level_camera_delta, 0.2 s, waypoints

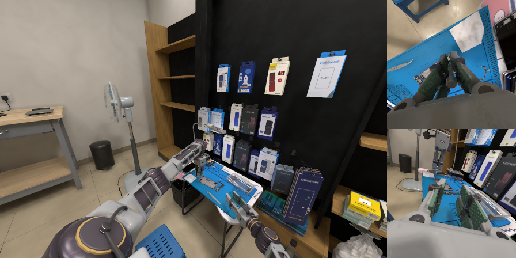R 216 611 557, -35 4 93, 94 0 35, 34. L 42 619 778, 0 100 1, -56 -1 83, 9. Camera 692, 0 34 94, 100 0 0

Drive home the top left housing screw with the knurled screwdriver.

R500500500500500500500 L500498500500517500492
